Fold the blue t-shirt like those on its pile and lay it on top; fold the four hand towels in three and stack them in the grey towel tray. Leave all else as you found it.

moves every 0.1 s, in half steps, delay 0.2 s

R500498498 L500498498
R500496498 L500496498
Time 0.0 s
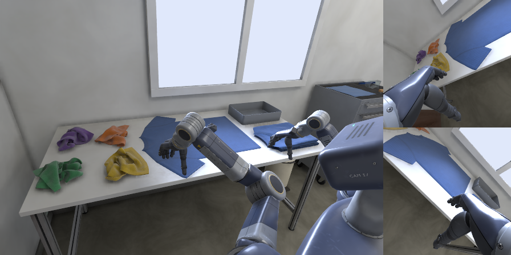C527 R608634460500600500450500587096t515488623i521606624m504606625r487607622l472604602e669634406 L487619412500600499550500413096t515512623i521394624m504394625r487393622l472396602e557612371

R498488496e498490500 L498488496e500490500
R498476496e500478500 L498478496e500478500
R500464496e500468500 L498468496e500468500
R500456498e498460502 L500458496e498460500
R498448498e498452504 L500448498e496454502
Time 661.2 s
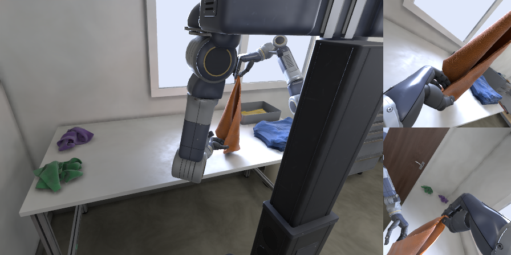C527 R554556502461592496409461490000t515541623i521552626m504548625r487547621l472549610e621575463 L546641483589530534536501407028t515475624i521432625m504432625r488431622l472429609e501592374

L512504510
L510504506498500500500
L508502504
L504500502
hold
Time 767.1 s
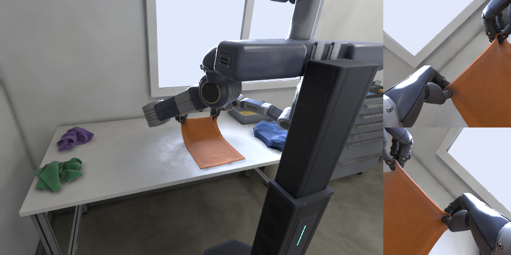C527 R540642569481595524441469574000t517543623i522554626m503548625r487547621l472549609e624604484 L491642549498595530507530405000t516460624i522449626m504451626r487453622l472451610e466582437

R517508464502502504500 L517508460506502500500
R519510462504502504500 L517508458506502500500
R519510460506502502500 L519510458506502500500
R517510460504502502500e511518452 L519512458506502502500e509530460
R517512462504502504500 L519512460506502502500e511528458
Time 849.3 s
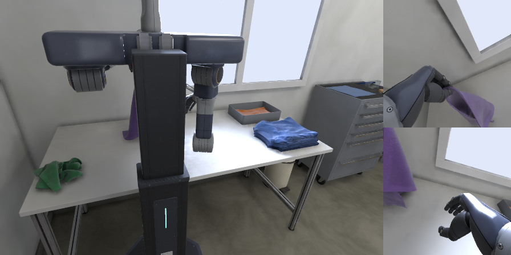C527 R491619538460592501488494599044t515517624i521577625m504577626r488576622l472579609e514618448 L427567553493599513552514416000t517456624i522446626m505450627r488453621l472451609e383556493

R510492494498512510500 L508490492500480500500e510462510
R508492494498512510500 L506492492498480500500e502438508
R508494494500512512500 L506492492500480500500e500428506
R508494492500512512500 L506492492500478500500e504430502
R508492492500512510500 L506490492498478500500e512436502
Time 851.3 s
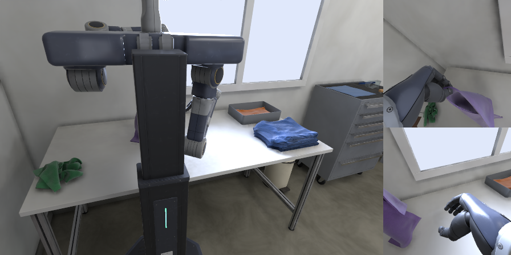C527 R497613536434573518526500597044t515517624i521577625m504577626r488576622l472579609e504616437 L433563549488599504592512463000t518455624i522446626m503452626r488453621l472451609e398516494

hold
hold
hold
hold
hold
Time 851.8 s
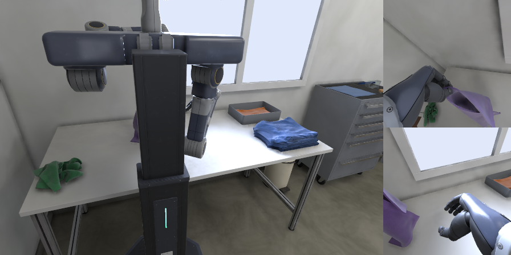C527 R497613536434573518526500597044t515517624i521577626m504577626r488576622l472579609e504616437 L433563549488599504592512463000t518455624i522446627m503452626r488453621l472451609e398516494

hold
hold
hold
hold
hold
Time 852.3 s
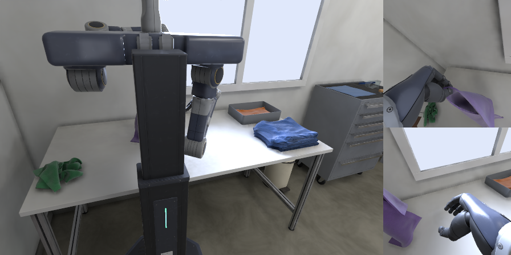C527 R497613536434573518526500597044t515517624i521577625m504577626r488576622l472579609e504616437 L433563549488599504592512463000t518455624i522446627m503452626r488453621l472451609e398516494

hold
hold
hold
hold
hold
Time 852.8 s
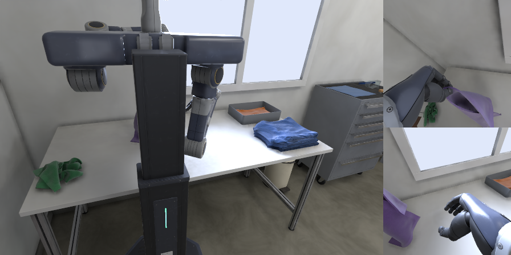C527 R497613536434573518526500597044t515517624i521577625m504577626r488576622l472579609e504616437 L433563549488599504592512463000t518455624i522446627m503452626r488453621l472451609e398516494

hold
hold
hold
hold
hold
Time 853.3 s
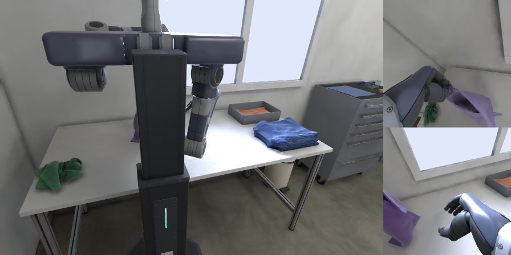C527 R497613536434573518526500597044t515517624i521577625m504577626r488576622l472579609e504616437 L433563549488599504592512463000t518455624i522446627m503452626r488453621l472451609e398516494

hold
hold
hold
hold
hold
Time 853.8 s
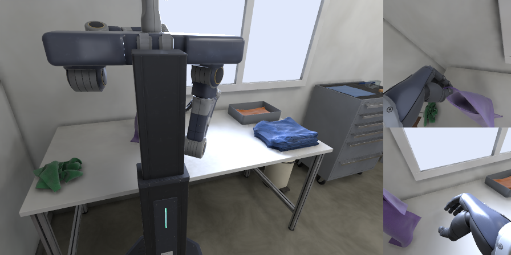C527 R497613536434573518526500597044t515517624i521577625m504577626r488576622l472579609e504616437 L433563549488599504592512463000t518455624i522446627m503452626r488453621l472451609e398516494

hold
Re512502498
hold
Re516500498
R498498496500502500500t500503500i500498500m500499500r500498500l500498500
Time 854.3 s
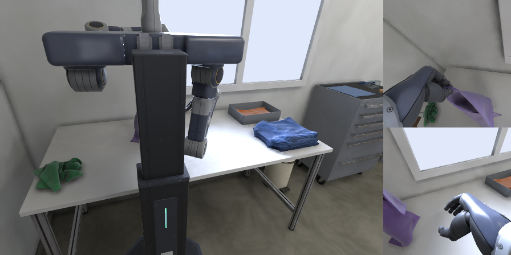C527 R497613536434573518526500597044t515517624i521577626m504577626r488576622l472579609e506616437 L433563549488599504592512463000t518455624i522446627m503452626r488453621l472451609e398516494

R488496494502504502500t501509499i500495499m500497499
R478494490502506502500t500503500i500498500m500498500r500499500
R468492489504510502500t500499500m500499500
R462490489504512504500
R458490489504514506500
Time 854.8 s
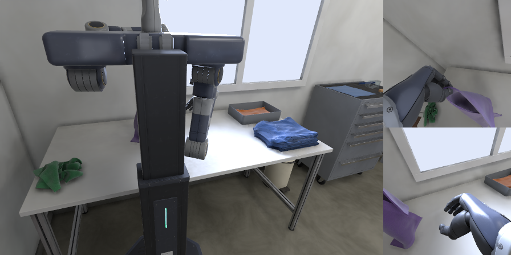C527 R492612535434572522531499595038t515522624i521574625m504574625r488575622l472577609e506614431 L433563549488599504592512463000t518455624i522446627m503452626r488453621l472451609e398516494

R456492491506514504500
R454492495506514504500e511488468
R456492497506516506500e516492476
R456496497504516506500 L500498498
R456498497506516504500
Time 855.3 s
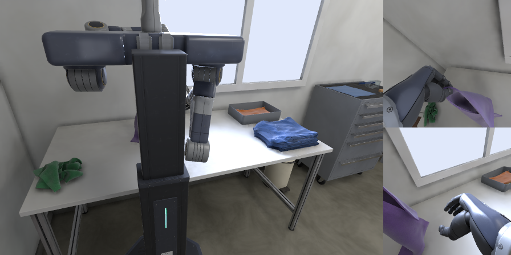C527 R480609534435568534543496590039t515520624i521574625m504574625r488575622l472577609e507611421 L433563549488599504592512463000t518455624i522446627m503452626r488453621l472451609e398516494

R458500499508516502500
R458500503510516502500
R456500507512518500500e494498498
R456500509512518500500e498504508
R460500511512516502500e492506512
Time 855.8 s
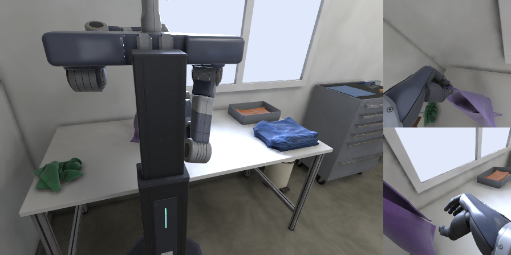C527 R468609535440563549557490582039t515520624i521574625m504574625r488575622l472577609e505609417 L433562549488599504592512463000t518455624i522446627m503452626r488453621l472451609e399516494

R466500511510514502500e484504514
R472498508508510500500
R482498506506508500500
hold
R500500498
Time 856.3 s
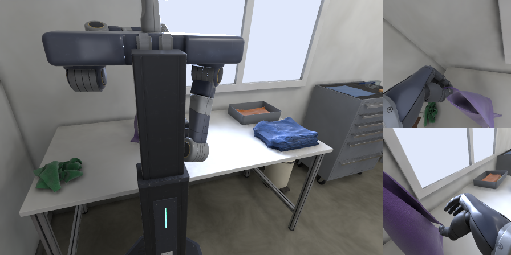C527 R460609538446558561566484573039t515520624i521574625m504574625r488575622l472577609e502610420 L432563549488599504592512463000t518455624i522446627m503452626r488453621l472451609e398516494

hold
hold
hold
hold
hold
hold
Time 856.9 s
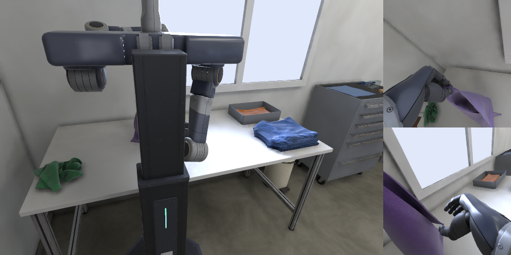C527 R460609538446558561566484573039t515520624i521574625m504574625r488575622l472577609e502610420 L433563549488599504592512463000t518455624i522446627m503452626r488453621l472451609e398516494

hold
hold
hold
hold
R496502502
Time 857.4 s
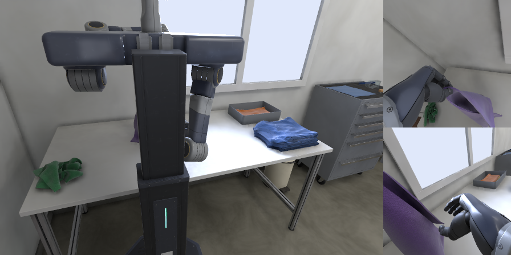C527 R460609538446558561566484573039t515520624i521574625m504574625r488575622l472577609e502610420 L433563549488599504592512463000t518455624i522446627m503452626r488453621l472451609e398516494

R492506506
R490512512
R486514516
R484516518
R482516518
R482516518
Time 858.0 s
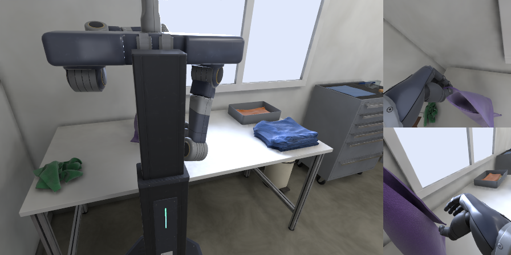C527 R457612542446558561566484573039t515520624i521574625m504574625r488575622l472577609e503612426 L433563549488599504592512463000t518455624i522446627m503452626r488453621l472451609e398516494

R484514516
R488512512
R492508508
hold
R498500498
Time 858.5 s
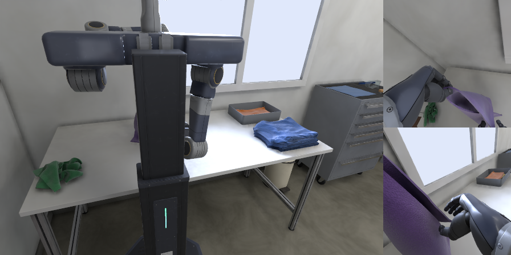C527 R452616547446558561566484573039t515520624i521574625m504574625r488575622l472577609e503615433 L433563549488599504592512463000t518455624i522446627m503452626r488453621l472451609e398516494

hold
hold
Rt500503500i500495500m500496500r500496500l500496500
Rt500504500m500495500r500495500l500495500
Ri500495500m500495500r500495500l500495500
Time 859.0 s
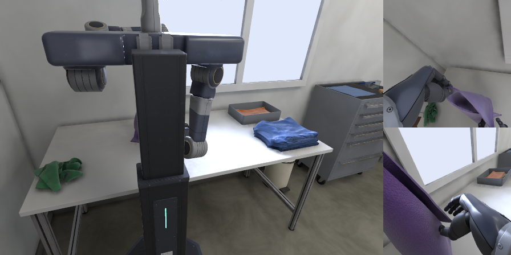C527 R452617547446558561566484573038t515520624i521573626m504573625r488574622l472576609e503615433 L433563549488599504592512463000t518455624i522446627m503452626r488453621l472451609e398516494

Rt500503500i500494500m500495500r500495500l500495500
Rt500503500i500495500m500495500r500495500l500495500
Rt500503500i500494500m500495500r500495500l500495500
Rt500504500i500494500m500495500r500495500l500495500
Rt500504500i500494500m500495500r500495500l500494500
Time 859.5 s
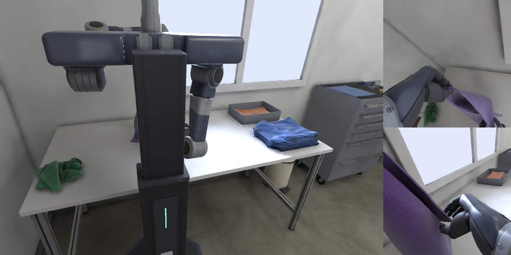C527 R452617547446558561566484573024t515526624i521564626m504565625r488565622l472567609e503615433 L433563549488599504592512463000t518455624i522446627m503452626r488453621l472451609e398516494

Rt500504500i500494500m500495500r500495500l500494500
Rt500504500i500494500m500495500r500495500l500494500
Rt500504500i500494500m500495500r500495500l500494500
Rt500504500i500494499m500495499r500494500l500494500
Rt500504500i500493499m500494500r500494500l501494500
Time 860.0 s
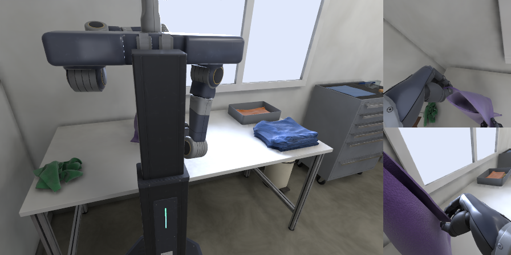C527 R452617547446558561566484573009t515531624i521554626m504557626r488557622l472558609e503615433 L433563549488599504592512463000t518455624i522446627m503452626r488453621l472451609e398516494

Rt500504500m500495500r500494500l501494500
Rt500505500i500496499m500495500r500494500l500495500
Rt500506500m500495500
Rt500507500
Rt501512496i499492497m500497498
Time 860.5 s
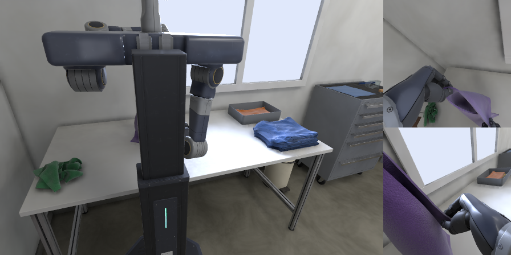C527 R452617547446558561566484573001t515534625i522550626m504550626r488548622l472549610e503615433 L433563549488599504592512463000t518455624i522446627m503452626r488453621l472451609e398516494

Rt503530487i497483492m501492495
Rt505543476i496476487m501487492r500499500
Rt506546473i495475486m501487493
Rt505544474i495475486
hold
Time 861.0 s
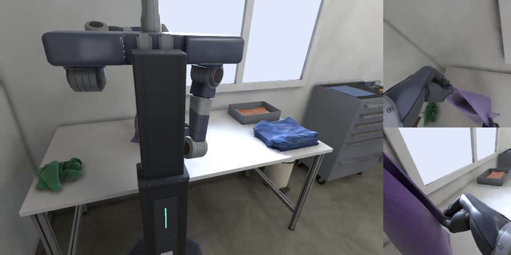C527 R452617547446558561566484573000t516538625i522549625m505547625r488547622l472549610e503615433 L433563549488599504592512463000t518455624i522446627m503452626r488453621l472451609e398516494

hold
hold
hold
hold
hold
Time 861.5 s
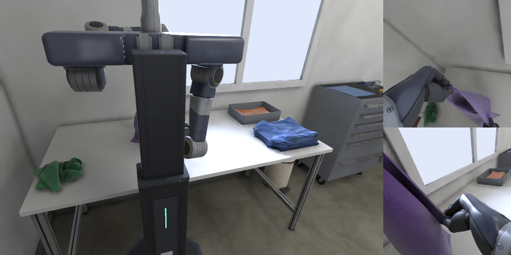C527 R452617547446558561566484573000t516539624i522550625m504547625r488547622l472549610e503615433 L433563549488599504592512463000t518455624i522446627m503452626r488453621l472451609e398516494

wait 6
R500498496
hold
hold
hold
hold
hold
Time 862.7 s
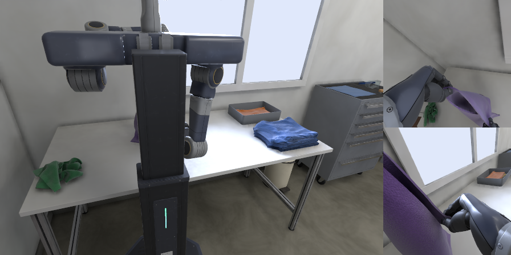C527 R452616547446558561566484573000t516539624i522550625m504547625r488547622l472549610e503615433 L433563549488599504592512463000t518455624i522446627m503452626r488453621l472451609e398516494

hold
hold
R502496496500496496500 L498498494500504500500
R506494496500492494500 L494500490500508500500
R508492494498488490500 L490500486500512500500
R510490492498486488500 L486500484500514498500
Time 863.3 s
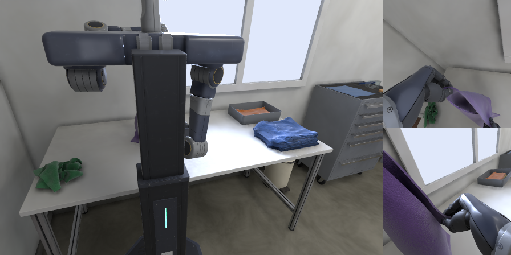C527 R452616547446559560564483575000t516539624i522550625m504547625r488547622l472549610e504615433 L432563548489599505591512460000t518455624i522446627m503452626r488453621l472451609e397516493

R512488492498484486500 L484502482498516498500
R512486494498484486500 L484502480498520500500
R514484494496484484500 L484502480498520500500
R514486492496484484500 L484504482500518500500e464492483
R514484494498482484500 L484506482500518500500
